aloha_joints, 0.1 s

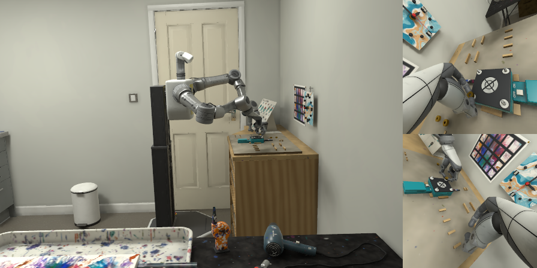R joints 34 71 -41 133 56 -61 31, 548 -247 1024, 0 0 -100, 80 59 0, 6, tips 17 35 122, 18 67 124, 7 47 80, -10 44 71. L joints 96 43 -127 105 19 -16 94, 629 43 941, 0 1 -100, -67 75 1, 3, tips 18 -37 121, 18 -65 124, 7 -49 68, -12 -47 61. Torso joints 797. Base. Camera 314 -2492 1437, -5 98 -18, 100 4 -4
[1.676, 0.750, -2.222, 1.826, 0.332, -0.283, 1.633, 0.03, 0.018, -0.037, 0.121, 0.018, -0.065, 0.124, 0.007, -0.049, 0.068, -0.012, -0.047, 0.061, 0.591, 1.235, -0.711, 2.328, 0.986, -1.070, 0.546, 0.06, 0.017, 0.035, 0.122, 0.018, 0.067, 0.124, 0.007, 0.047, 0.080, -0.010, 0.044, 0.071, 0.797, 0.000, 0.000, 0.000]

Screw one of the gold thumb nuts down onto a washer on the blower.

[1.684, 0.718, -2.277, 1.604, 0.136, 0.218, 1.464, 0.00, 0.017, -0.045, 0.119, 0.020, -0.057, 0.121, 0.007, -0.048, 0.068, -0.012, -0.047, 0.061, 0.594, 1.235, -0.711, 2.329, 0.989, -1.072, 0.547, 0.06, 0.017, 0.035, 0.122, 0.018, 0.067, 0.124, 0.007, 0.047, 0.080, -0.010, 0.044, 0.071, 0.796, 0.000, 0.000, 0.001]
